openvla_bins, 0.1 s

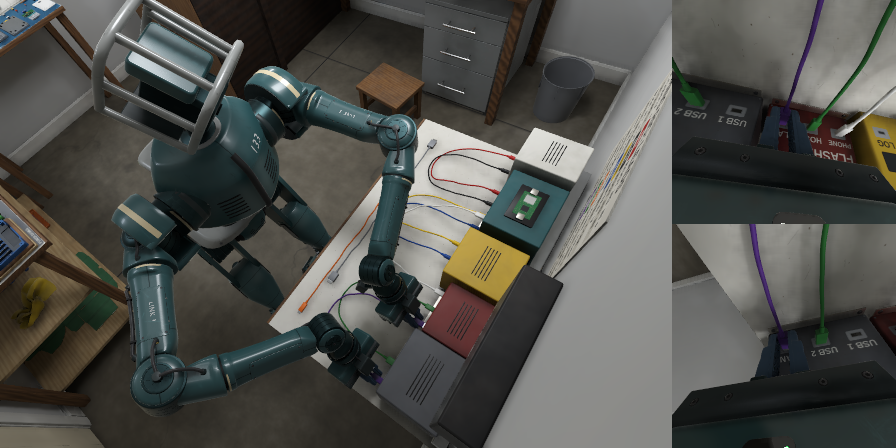R 86 347 877, 51 64 58, 58 -75 31, 13. L 192 230 923, 51 63 58, 58 -75 31, 13. Base. Camera 982, -15 -48 -86

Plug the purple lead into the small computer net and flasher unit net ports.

130 129 127 128 128 128 0 130 129 127 128 128 128 0 128 128 128
